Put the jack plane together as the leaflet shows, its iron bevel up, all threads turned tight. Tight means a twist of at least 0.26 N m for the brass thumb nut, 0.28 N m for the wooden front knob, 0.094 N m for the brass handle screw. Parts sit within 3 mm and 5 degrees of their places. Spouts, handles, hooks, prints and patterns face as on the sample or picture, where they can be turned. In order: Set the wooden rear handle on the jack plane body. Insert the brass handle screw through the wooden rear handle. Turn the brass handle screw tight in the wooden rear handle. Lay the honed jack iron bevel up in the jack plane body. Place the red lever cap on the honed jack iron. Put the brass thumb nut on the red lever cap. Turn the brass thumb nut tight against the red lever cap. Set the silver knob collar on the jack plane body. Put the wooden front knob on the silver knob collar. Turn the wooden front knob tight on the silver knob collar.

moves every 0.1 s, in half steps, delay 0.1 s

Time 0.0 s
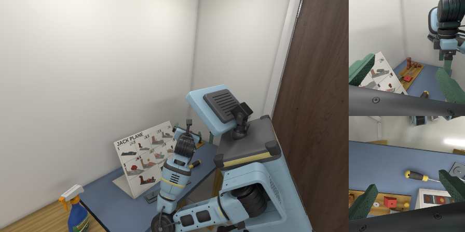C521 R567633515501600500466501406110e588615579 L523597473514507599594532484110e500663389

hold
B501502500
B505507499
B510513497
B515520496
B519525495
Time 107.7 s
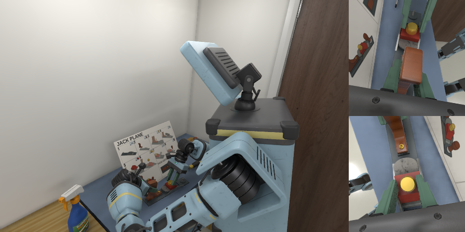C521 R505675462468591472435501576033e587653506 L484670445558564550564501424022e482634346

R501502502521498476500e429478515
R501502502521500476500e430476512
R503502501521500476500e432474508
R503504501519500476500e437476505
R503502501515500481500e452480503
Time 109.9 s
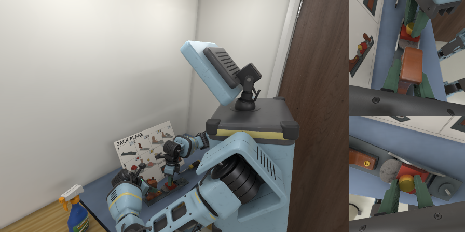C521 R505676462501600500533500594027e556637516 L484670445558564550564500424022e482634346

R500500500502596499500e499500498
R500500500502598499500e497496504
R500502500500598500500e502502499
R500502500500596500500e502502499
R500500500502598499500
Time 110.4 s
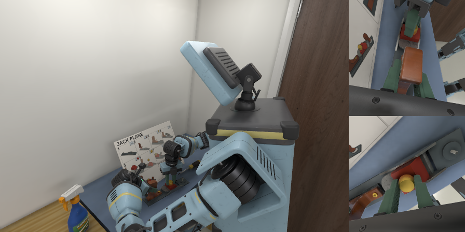C521 R505676462501600500595499530027e556637516 L484670445558564550564500424022e482634346

R500500500502600499500
R500500500500582500500
R500500500500542500500
hold
hold
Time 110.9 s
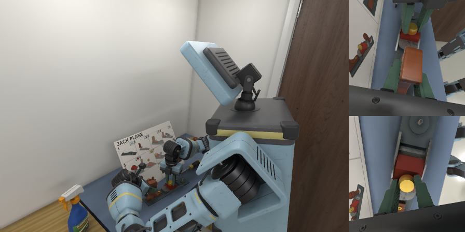C521 R505676462502600500591499458027e559642512 L484670445558564550565500424022e482634346

R501500502500500500507
R501498502500492500500
R503498501500454500500e489478522
R502498499500414500500e474450545
R500500500498398501500
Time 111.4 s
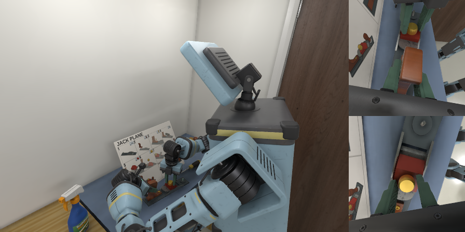C521 R505676463502600500596499471034e558640514 L484670445558564550565500424022e482634346

R501500502498394501500
R502500499500394500500
R500498500500396500500
R500500500499394498500
R500500500500394500500e481462519
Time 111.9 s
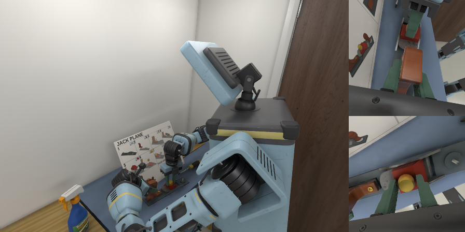C521 R505676463501600500576499565034e552628522 L484670445558564550565500424022e482634346

R500500500500394500500
R500498500500394500500
R500498500497394499500
R500500500497394499500
R500500500500394500500
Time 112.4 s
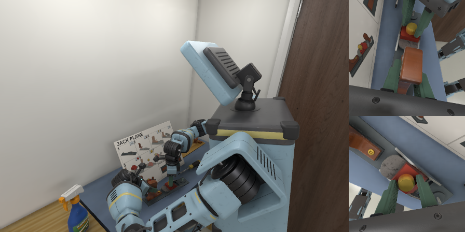C521 R505676463501600500485500599034e547619526 L484670445558564550565500424022e482634346

R500498500500396500500
R502498499500394500500
R502500499498394501500
R500500500498394501500
R501500502500396500500
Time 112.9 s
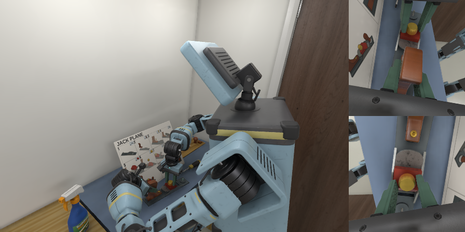C521 R505676462501600500408501540034e543612528 L484670445558564550565500424022e482634346

R500500500500394500500
R500500500499394498500
R500500500499394498500
R500498500500394500500
R502498499500394500500
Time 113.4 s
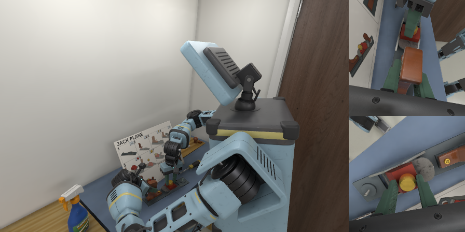C521 R505676462501600500417501444034e540605528 L484670445558564550565500424022e482634346

R502500499500394500500
R500500500500394500500e485470497
R500500500500396500500
R500500500499394498500
R502500499499394498500
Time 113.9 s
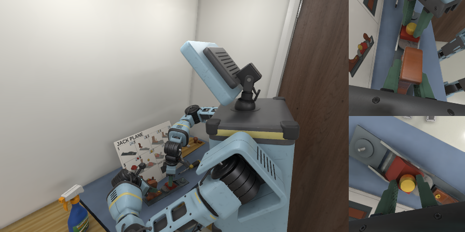C521 R505676462501600500504500400034e536597528 L484670445558564550565500424022e482634346

R500498500500394500500
R500498500500402500500
R500500500500440500500
R500500500500478500500
hold
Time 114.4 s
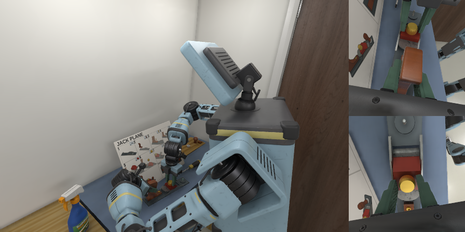C521 R505676462501600500579499438034e534592527 L484670445558564550565500424022e482634346

hold
R502498499500502500497
R502496499500508500500
R500498500500546500497
R500500500500588500500
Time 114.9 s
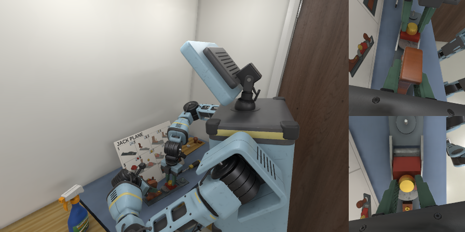C521 R505675462501600500578499438031e534592527 L484670445558564550565500424022e482634346

R500502500500606500497
R500502500500608500500
R500502500501610502500e508520503
R500504500501610502500
R499504503500610500500
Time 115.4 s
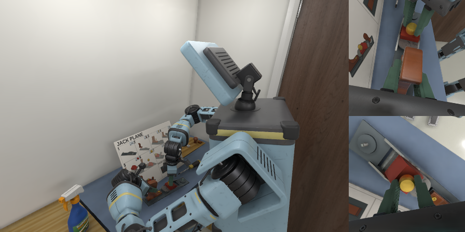C521 R505675462501600500495500400027e536598528 L484670445558564550565500424022e482634346

R499504503500610500500
R499504503502608499500
R499504503502608499500
R502504504502610499500
R502504504503610501500
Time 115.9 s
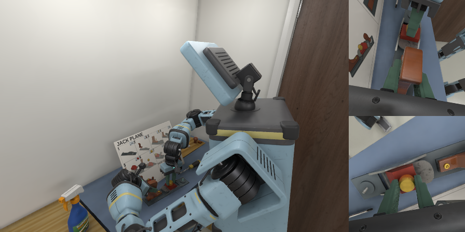C521 R505675462502600500411501454027e540605528 L484670445558564550565501424022e482634346

R502504504503610501500e512522498
R502504504500610500500
R502504504500608500500
R504504503502608499500
R504504503502610499500
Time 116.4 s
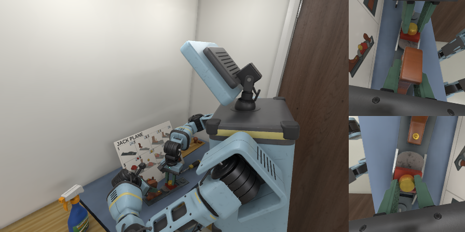C521 R505675462501600499415501553027e544612528 L484670445558564550565501424022e482634346

R504504503502610499500
R504504503502610499500
R504504500502610499500e514526493
R504504500499608498500
R504504500499608498500
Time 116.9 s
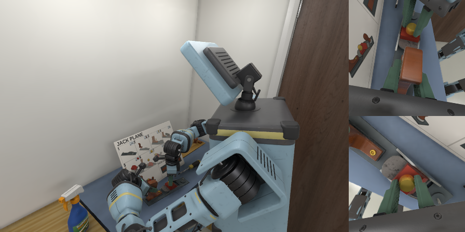C521 R505675462501600500504500600027e548620525 L484670445558564550565500424022e482634346

R504502500502610499500
R504502498502608499500
R504502498499608498500
R504502498499610498500
R503502496502608499500
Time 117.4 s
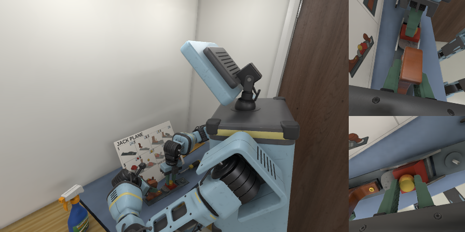C521 R505675463501600500588499547027e553629522 L484670445558564550565500424022e482634346

R503502496502602499500
R501502497499562498500
R501502497499522498500
hold
hold
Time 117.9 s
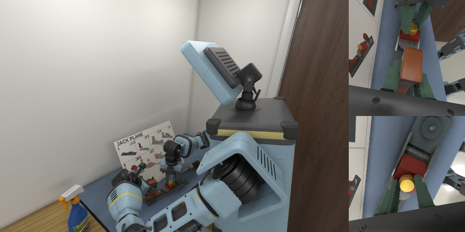C521 R505676463502600500598499479027e556636517 L484670445558564550565500424022e482634346

R502502499500498500506
R502502499500490500500
R502502499498452501500
R500500500498412501500
R500498500500394500500
